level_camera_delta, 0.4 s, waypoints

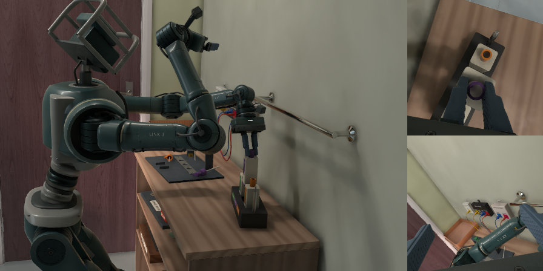R -11 83 1560, 37 7 92, 87 31 -38, 110. L 186 463 1640, 15 90 -42, -95 1 -32, 19. Base. Camera 689, 1 24 97, 100 -5 0

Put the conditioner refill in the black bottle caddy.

R500500500 L499533498500500500496 B500500500
